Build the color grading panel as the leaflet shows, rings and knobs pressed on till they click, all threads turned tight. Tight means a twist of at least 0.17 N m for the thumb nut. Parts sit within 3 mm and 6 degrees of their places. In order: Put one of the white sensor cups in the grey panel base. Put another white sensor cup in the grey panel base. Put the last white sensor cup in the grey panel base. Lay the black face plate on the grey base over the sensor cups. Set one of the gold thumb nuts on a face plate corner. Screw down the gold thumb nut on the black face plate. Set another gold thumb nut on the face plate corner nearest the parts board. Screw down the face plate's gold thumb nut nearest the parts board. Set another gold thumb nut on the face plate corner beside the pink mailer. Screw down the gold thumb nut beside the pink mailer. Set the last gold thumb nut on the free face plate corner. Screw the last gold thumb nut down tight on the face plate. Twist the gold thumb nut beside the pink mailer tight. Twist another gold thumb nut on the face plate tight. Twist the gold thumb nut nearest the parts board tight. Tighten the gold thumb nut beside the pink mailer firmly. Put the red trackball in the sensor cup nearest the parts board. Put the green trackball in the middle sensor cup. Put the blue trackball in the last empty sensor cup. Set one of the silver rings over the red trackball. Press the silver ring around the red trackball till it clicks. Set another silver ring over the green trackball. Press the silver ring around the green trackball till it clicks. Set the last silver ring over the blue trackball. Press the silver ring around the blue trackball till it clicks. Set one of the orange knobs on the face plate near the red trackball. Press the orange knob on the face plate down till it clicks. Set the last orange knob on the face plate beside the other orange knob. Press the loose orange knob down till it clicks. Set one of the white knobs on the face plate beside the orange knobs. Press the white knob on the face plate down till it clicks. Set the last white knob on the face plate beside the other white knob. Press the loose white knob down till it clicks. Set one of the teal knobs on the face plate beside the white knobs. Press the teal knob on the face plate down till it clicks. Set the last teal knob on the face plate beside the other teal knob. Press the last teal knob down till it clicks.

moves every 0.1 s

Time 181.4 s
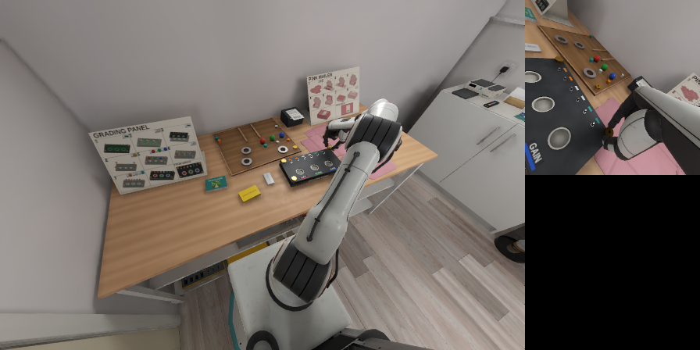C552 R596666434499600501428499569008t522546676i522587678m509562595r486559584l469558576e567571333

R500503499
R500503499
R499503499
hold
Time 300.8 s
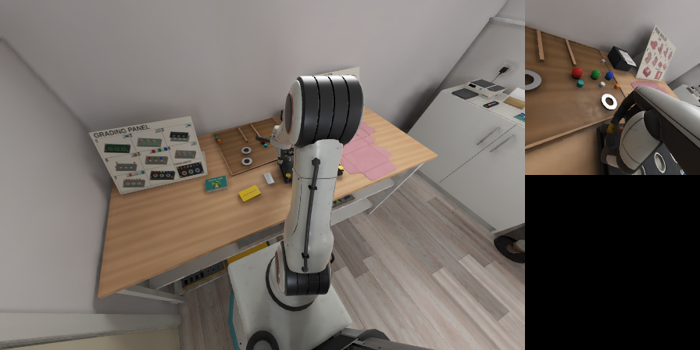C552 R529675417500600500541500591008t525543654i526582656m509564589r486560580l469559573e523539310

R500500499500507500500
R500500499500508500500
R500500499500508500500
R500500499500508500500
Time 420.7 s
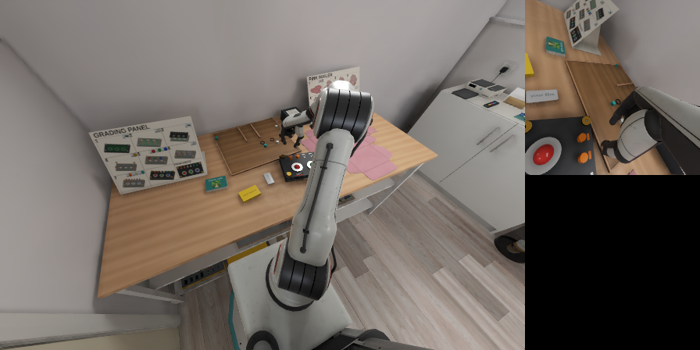C552 R537658433503600499412503547023t520536678i522598678m509562605r486557594l469556585e541555330

R475497545501495501500
R475503546501494501500
R478511540501494502500
R482520533502494502500
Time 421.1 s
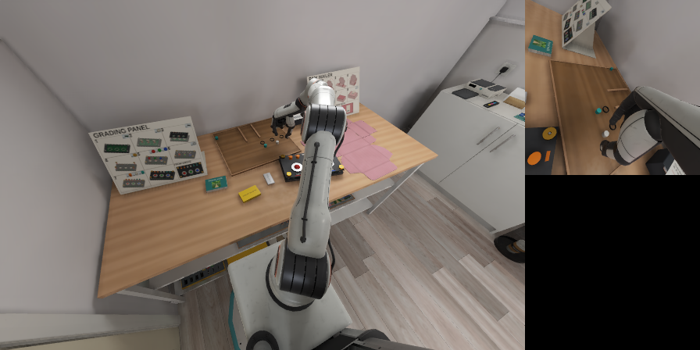C552 R527659452501600498408502539024t522535677i522598678m509562605r486557594l469556585e539572346

R489522522502495501500
R495518510502497501500
R499510502502499501500
hold
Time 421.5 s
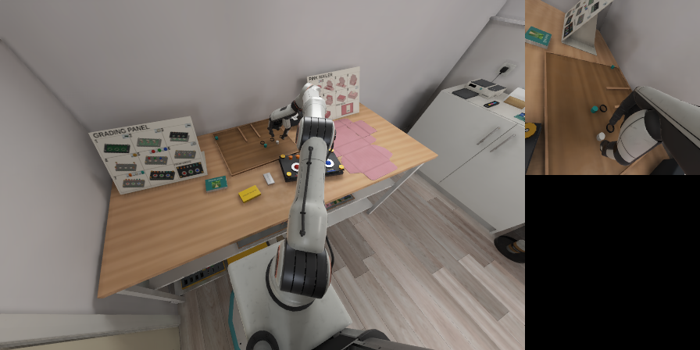C552 R524667458500600500406500534024t522535677i522598678m509562605r486557594l469556585e539584352

hold
hold
hold
hold
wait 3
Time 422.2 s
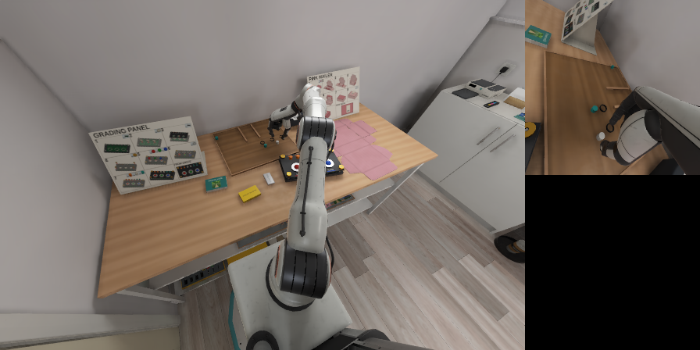C552 R524667458500600500406500534024t522535677i522598678m509562605r486557594l469556585e539583352

R500504498500499500500t500505500i500494500
R500510497
R500515497t500505500i500495500
R500516497i500496499
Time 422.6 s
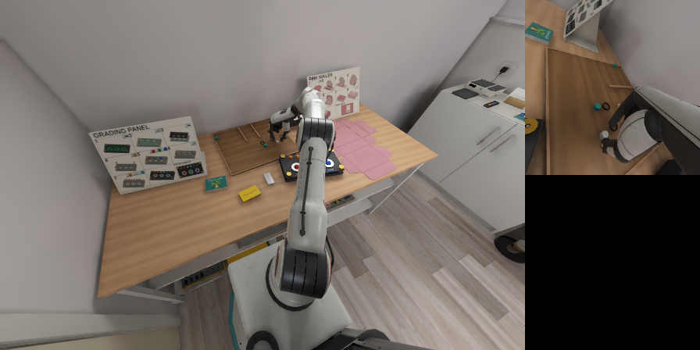C552 R524672458500600500406500533015t522540677i522592678m509562605r486557594l469556585e539584352

R500515497t500506498i500493498m500500496r500500496l501500497
R500511498t499501500i499500500m500500501r500500501l501500500
R499505499r500500501
Rr500500502
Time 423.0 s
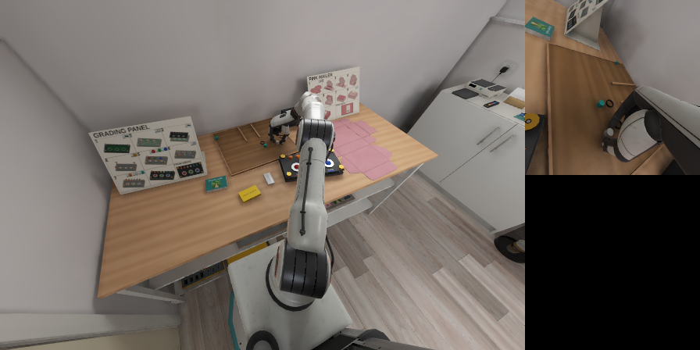C552 R524676457500600500406500533013t521542677i521591678m509562605r486557594l470556584e539586353

R500499499500500499500
Rt500505500i500495500
R500500499500500500500t500506500
R500500499t500506500i501494500
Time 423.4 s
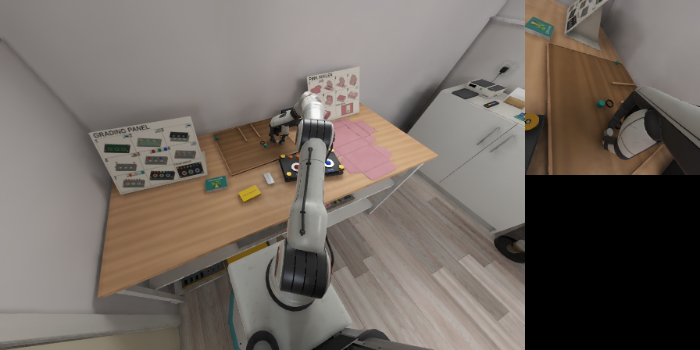C552 R524676457500600500406500533007t521547677i522587678m509562606r486557594l470556585e539586353

Rt500505500i501494500
Rt500505500i501494500
Rt500501499i500497499
Rt501504498i501494498m500500498r500500499l500500499
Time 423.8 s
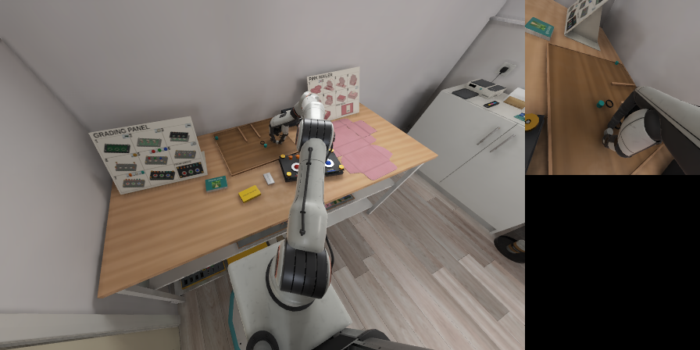C552 R524676457500600500406500533004t521548677i522584679m509562606r486557594l470556584e539586353

Rt501506498i501493498m500499495r500500496l500500496
Rl501500496
Rm500500495r500500496l501501496
Rm500500495r500500496l501501496
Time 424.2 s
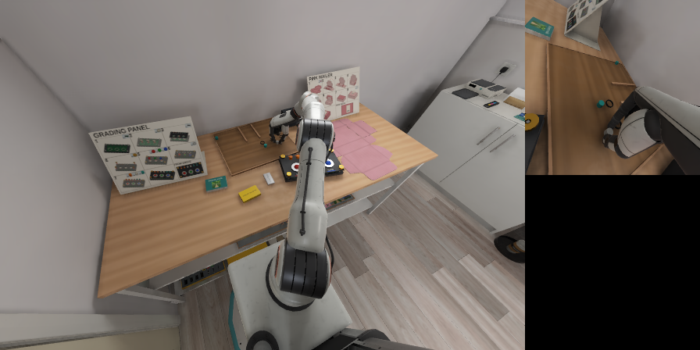C552 R524676457500600500406500533003t521549676i522584679m509562599r486557589l470556580e539586353

Rm500500496r500501496
Rm500500496r500501496l500501497
R500496499m500500496r500501496l500501497
R501490499
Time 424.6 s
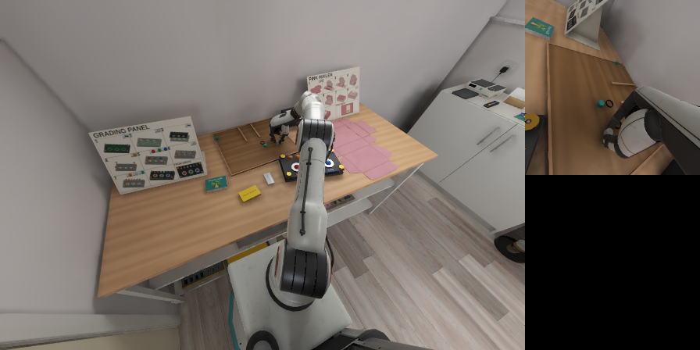C552 R524675457500600500406500533003t521549676i522584679m509562594r486558583l470558575e539586353

R504478496t501507498i501494498m500501497r499502498l500501498
R509465491500502500500
R517461482500504500500
R526466473500505500500
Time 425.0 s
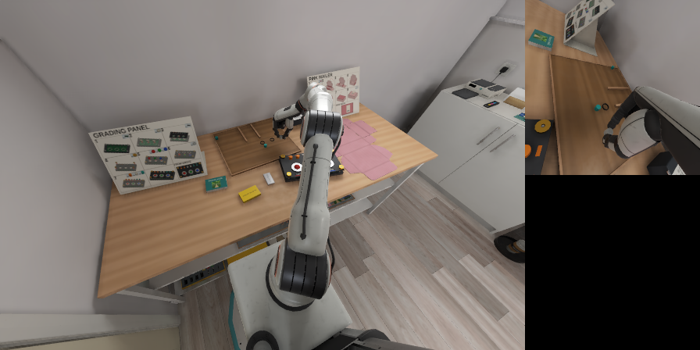C552 R530662452500600501407500537003t521549676i523584678m509563592r486559582l469559574e540576348

R534476466499505500500
R538486462499506500500
R539495461499506500500
R540500460499506500500
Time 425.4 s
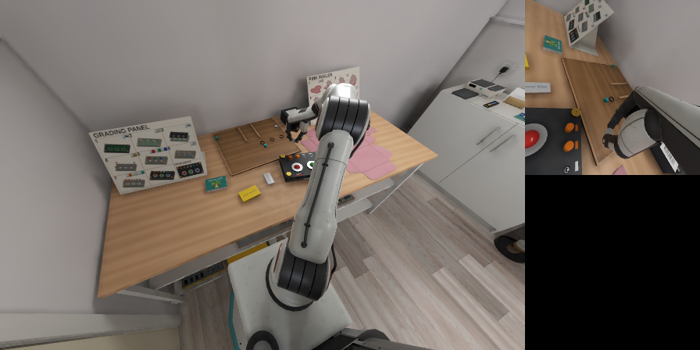C552 R546657436500600501411499545003t521549676i523584678m510563592r486559582l469559574e545560335

R537504463499506500500
R535508465499506500500
R526511473499505500500
R515512484498504499500
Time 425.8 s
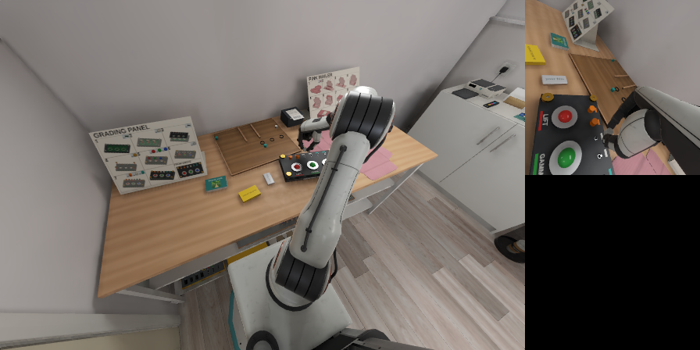C552 R559661424499600501415499553003t521549676i523584678m510563592r486559582l469559574e550554326

R506509493499503499500
R501505498
R500501499
hold
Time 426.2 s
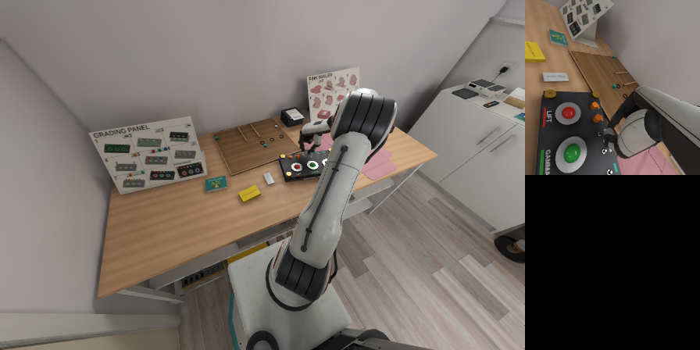C552 R560663423500600500416500554003t521549676i523584678m510563592r486559582l469559574e551554326

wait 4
R500499499
hold
hold
R499500498
R499500497
R498501496
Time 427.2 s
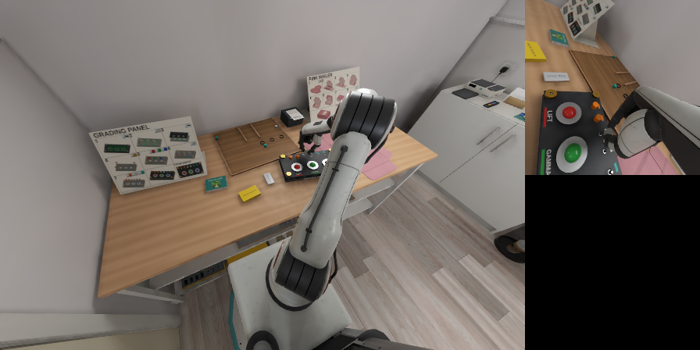C552 R560664422500600500416500554003t521549676i523584678m510563592r486559582l469559574e550554325

R498501495
R498501495
R498501495
R498501496
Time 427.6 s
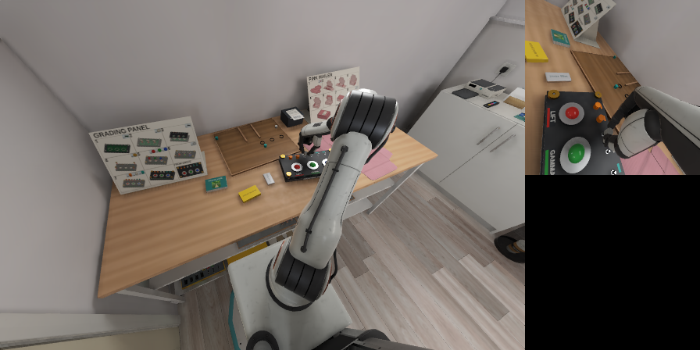C552 R560664421500600500416500554003t521549676i523584678m510563592r486559582l469559574e550553325

R498501496
R499501498
R499501499
R499501500
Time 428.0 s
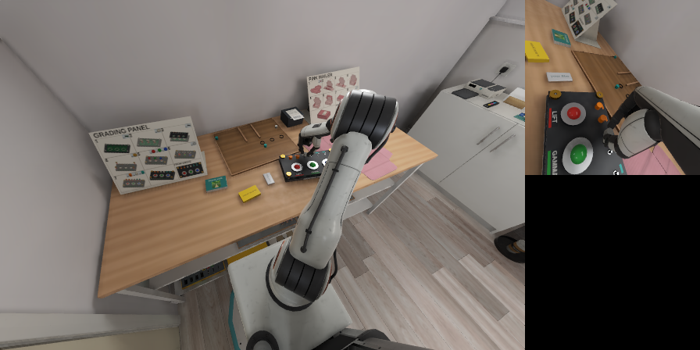C552 R559665420500600500416500554003t521549676i523584678m510563592r486559582l469559574e550553325

R499502500
R500503500
R500504499
R500504499
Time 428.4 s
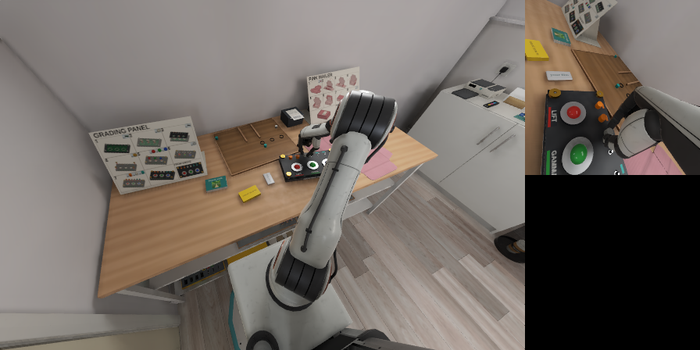C552 R559667420500600500416500554003t521549676i523584678m510563592r486559582l469559574e550554325

R499504499
R499503499
hold
hold
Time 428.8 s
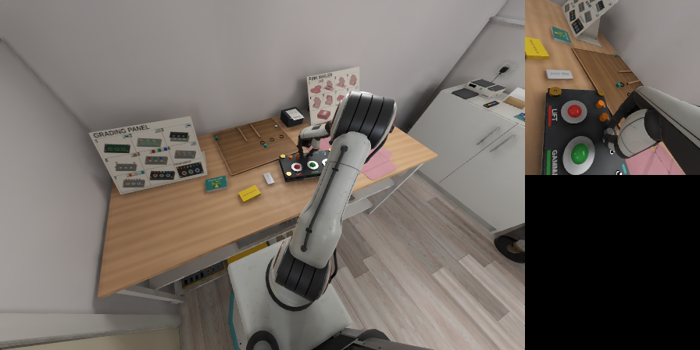C552 R559668421500600500416500554003t521549676i523584678m510563592r486559582l469559574e550554326

Rt501503499i501496499
R500499499t500501500i500499500
Rt500499500i500501500
Rt500499500i500502500
Rt500498500i500502500
Rt500497500i499503500
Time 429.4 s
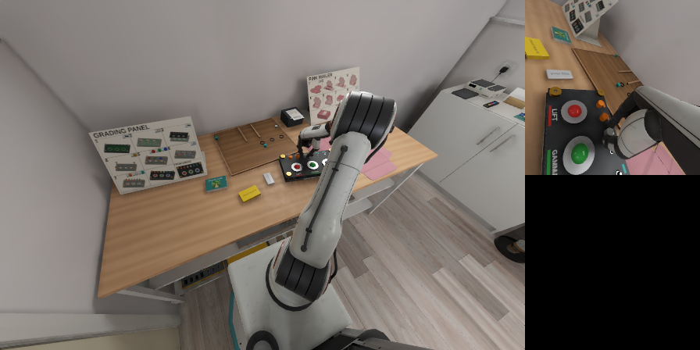C552 R559668420500600500416500554006t521547677i523586679m509563592r486559582l469559574e550554326

Rt500493500i499507500m500500503r500499503l500499502
Rt500489500i499511500m500498506
Rm500498506r501496505l501496505
Rm499500503r501497505l502497505
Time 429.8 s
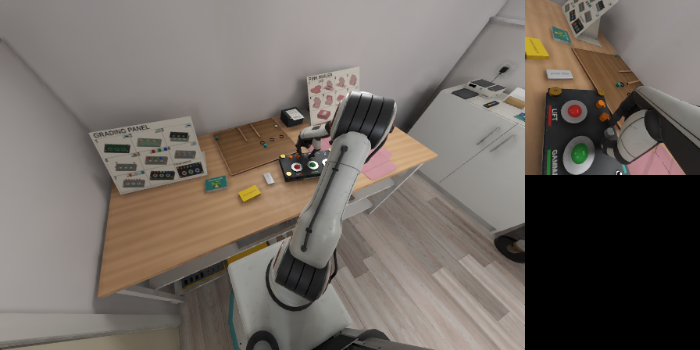C552 R559668420500600500416500554021t521537677i522596679m510561598r486557586l469556577e551554326

Rm499500503r500498504l501498504
Rm500500503r500500503l501500503
Rm500500503r500500502l500500502
Rm500500503r500501502l500500502
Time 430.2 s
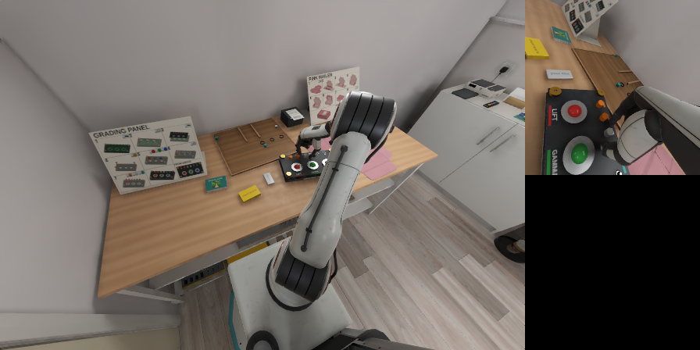C552 R559668420500600500416500554023t521535677i522598679m509561601r486555591l470554582e551554326

R499497499m500500503r500501502l500501502
R499494499m500500503
R499490499m500501503r499501502l500501501
R497488501l500500501
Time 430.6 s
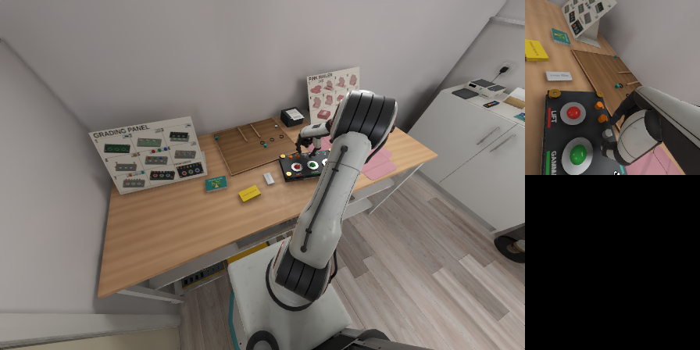C552 R559666421500600500416500554023t521535677i522598679m509562605r486557593l470556584e550553325

R493489504
R487493507
R484497509
R486500508
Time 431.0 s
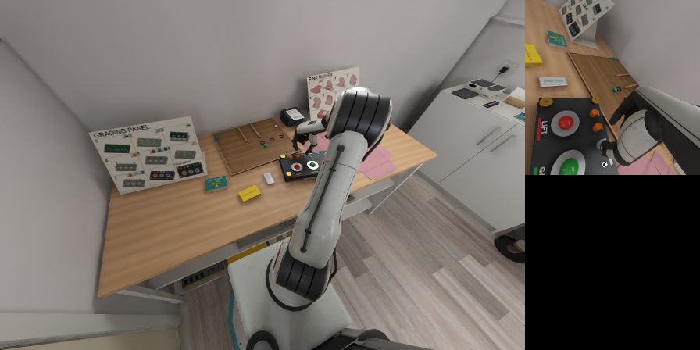C552 R554663424500600500416500554024t521535677i522598679m509562606r486557594l469555585e548553326

R490503506500500500500
R495506502
R499509499
R500512498
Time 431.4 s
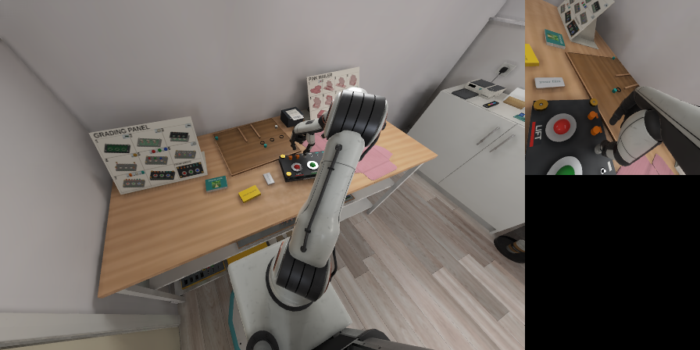C552 R552665426501600500416501554023t522536676i522598679m509562606r486557594l469555585e547554327

R499516498
R499518498
R500520498
hold
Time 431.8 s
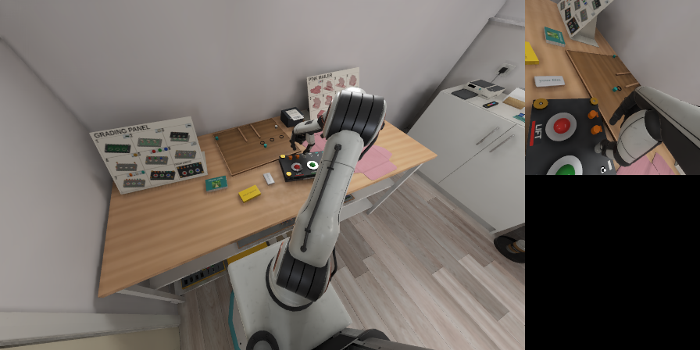C552 R552665427503600499416503555022t523537675i522598679m509562606r486557594l469555585e547554328

Rt498498502
Rt497498502
hold
R499514498501499503500t497497502
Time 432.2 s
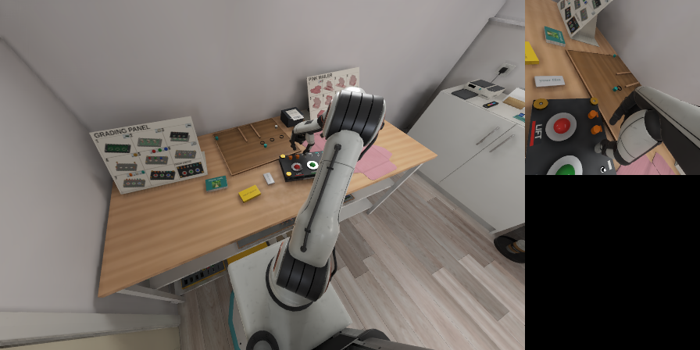C552 R552665426503600498416504555022t523537676i522598679m509562606r486557594l469555585e547554328

R499500501500500501500
R497487509501501500500t497496501
R492480522503503501500
R487480533504506500500t500500499
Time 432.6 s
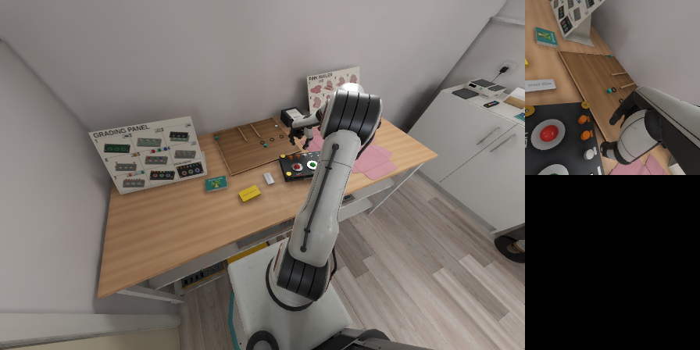C552 R550659432504600499418504558025t520533678i522598679m509562606r486557594l469555585e545554328

R483488542504509499500t501502499
R480493547505511499500
R480497549506512498500t501501500
R480498548506512497500
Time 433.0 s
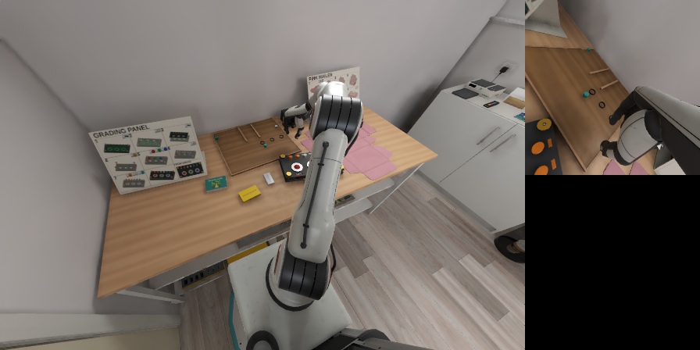C552 R542657453506600503429503570023t521535677i522598679m509562606r486557594l469555585e541560335

R479498549506512497500
R479499549507512497500
R479500549507512497500
R479501549506512497500
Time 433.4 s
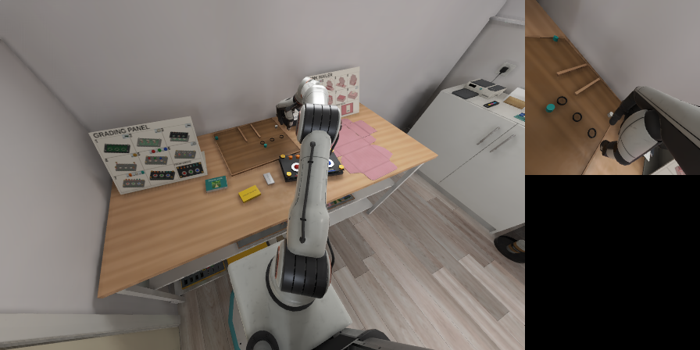C552 R534657475511599507443500582023t521535677i522598679m509562606r486557594l469555585e536570344

R479504550506512496500
R481508547506512496500
R482515541506512496500
R486519531506511496500
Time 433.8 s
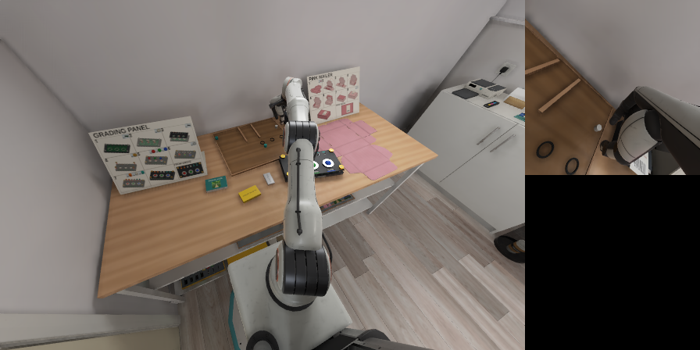C552 R526663493517598510458499591023t521535677i522598679m509562606r486557594l469555585e530589355

R491517518505508496500
R497511508504505497500
hold
hold
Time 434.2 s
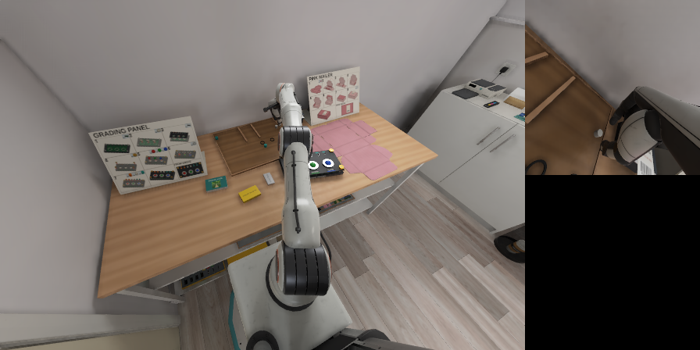C552 R525667497521597512464496593023t521535677i522598679m509562606r486557594l469555585e526595357

hold
hold
hold
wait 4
R498503498500501500500t500505500i499494500
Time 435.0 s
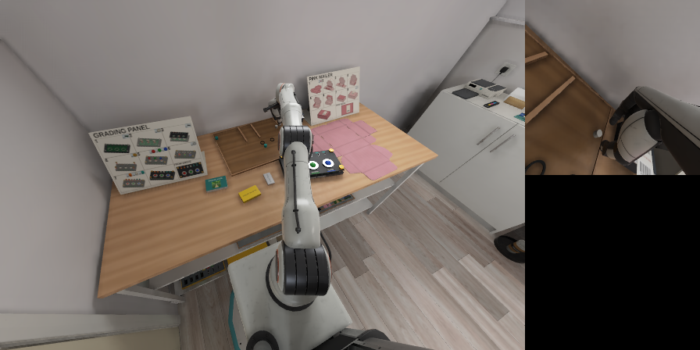C552 R525667497521597512464496593023t521536677i522598679m509562606r486557594l469555585e526594357

R497508498t500506500i499493500
R496513498t500501500i500497499
R497515498t501505499i501494498m500500498r500500499l501500499
R498514498501500500500t500502500i500499500m499500500r501500500l501500500
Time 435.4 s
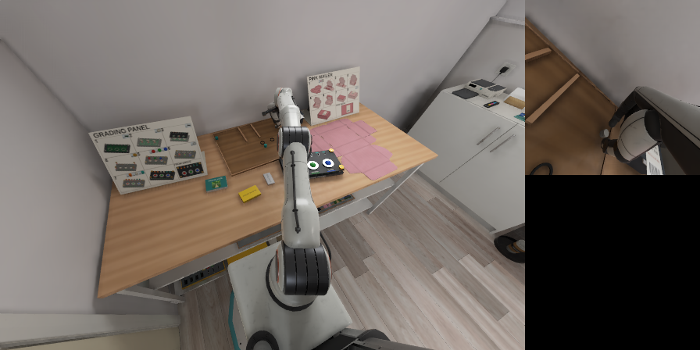C552 R524673497521597512465496594013t521542676i522589677m509562605r486557593l470555584e526595357

R499510499
R499504499m500500501r500500501
hold
hold
hold
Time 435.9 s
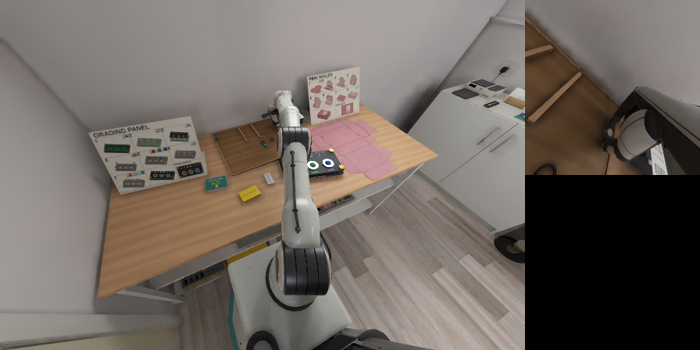C552 R523675497521597513465496594014t521542677i522591678m509562606r486557594l470555585e525595357

Rt500506500i500494500
hold
Rt500506500i501493500
Rt500505500i501493500
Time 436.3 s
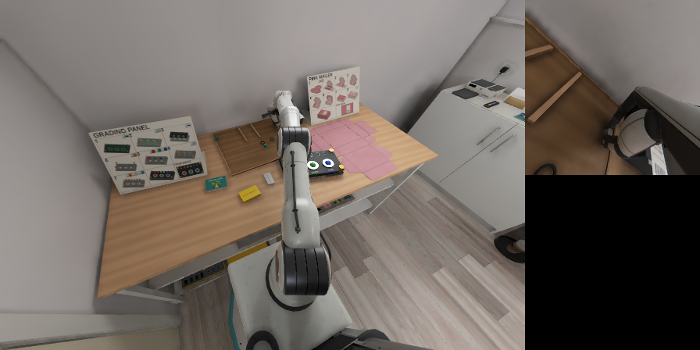C552 R523675497521597513465496594004t521548677i522585679m509562606r486557594l470555585e525595357

Rt500502500i500496500
Rt501504498i501495498m500500499r500500499l500500499
Rt501507497i501493497m500499495r500500496l500500496
Rr500500496l501500496
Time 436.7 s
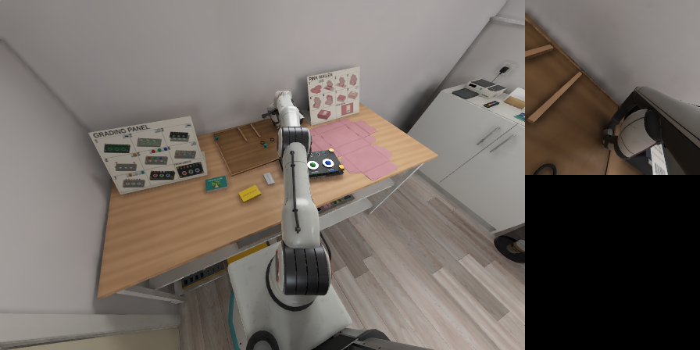C552 R523676497521597513465496594003t521548676i522583678m509562602r486557591l470555582e525595357

Rt501509498i501493498m500500495r500500496l501501496
Rt501508498m500500495r500500496l501501496
Rr500500496
Rm500500496r500501496l500501497
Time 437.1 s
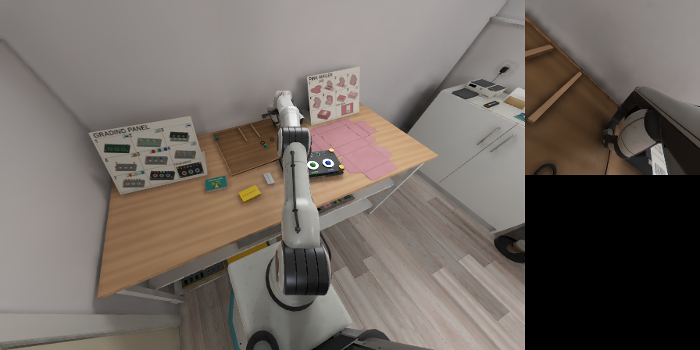C552 R523676497521597513465496594003t521548676i522583678m509562597r486557586l470556578e525595357

Rm500500496r500501496l500501497
R501495499
R501489498m500501497r499502498l500501498
R503478494
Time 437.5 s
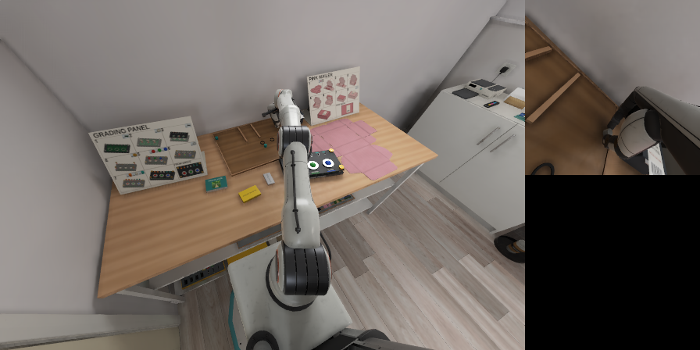C552 R524673496521597513465495594003t521548676i522583678m509563593r486558583l470558574e526595357

R507467487
R513462478m500500499r500502499
R519468468
R523478461499499500500
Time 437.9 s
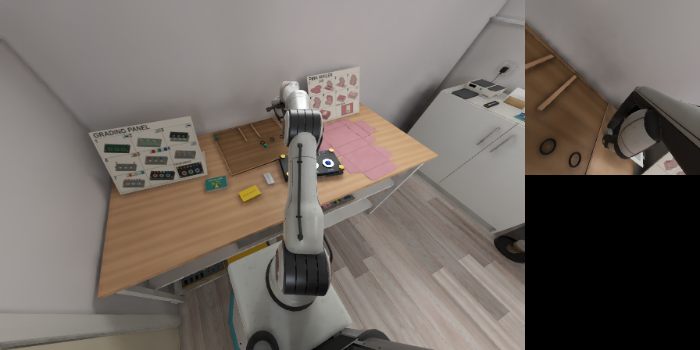C552 R530659486521597514465495593003t521548676i522583678m509563592r486560582l469558574e528576349

R526487456
R529493452499499500500
R530497451
R531499451498499500500
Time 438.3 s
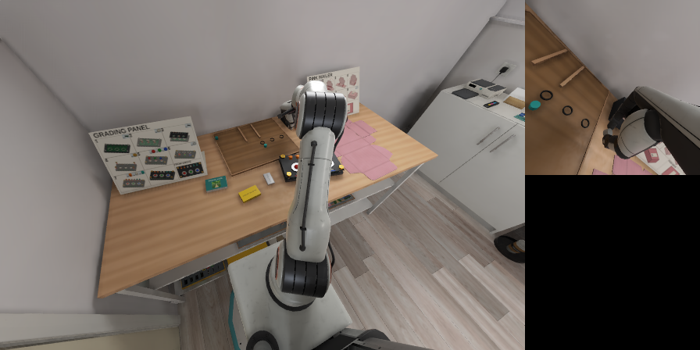C552 R543656466521597515463494593003t521548676i522583678m509563592r486560582l469558574e532557335

R530500451
R529500451498499501500
R530500450
R531500451499499500500
